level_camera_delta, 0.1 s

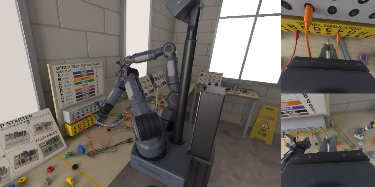R -183 294 1144, -43 87 26, 52 0 86, 11. L -328 585 985, -50 82 30, 51 0 86, 11. Base. Camera 679, 1 32 95, 100 -4 0

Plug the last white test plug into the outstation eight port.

R500500500500500500489 L493518504500500500489 B500500500
